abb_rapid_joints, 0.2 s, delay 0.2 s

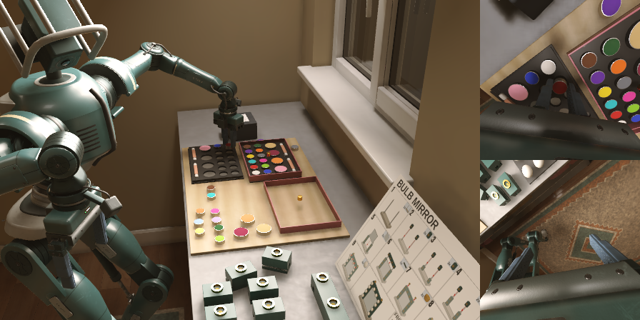R joints 26 100 -6 111 -74 105 -159, 321 -451 319, 0 0 -100, 0 -100 0, 110. L joints 51 92 -75 94 -90 67 -114, 334 549 57, -1 0 -100, 90 -44 -1, 28. Torso joints 372. Base. Camera 754 -1053 878, -20 86 -48, 98 21 -3
T_ROB_R: MoveAbsJ [25.9,100.0,-5.8,111.2,-73.7,105.3,-159.4], vmax, fine, tool0;
T_ROB_R: g_MoveTo 110.0;
T_ROB_L: MoveAbsJ [51.3,91.9,-74.9,93.8,-90.4,66.9,-113.9], vmax, fine, tool0;
T_ROB_L: g_MoveTo 27.6;
Set_torso [372.1];
Set_base [0.0,0.0,0.0];

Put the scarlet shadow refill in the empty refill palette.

T_ROB_R: MoveAbsJ [25.9,100.0,-5.9,111.2,-73.7,105.3,-159.4], vmax, fine, tool0;
T_ROB_L: MoveAbsJ [50.2,91.1,-75.7,93.2,-90.8,65.0,-113.7], vmax, fine, tool0;
T_ROB_L: g_MoveTo 24.8;
Set_base [-0.1,0.1,0.0];
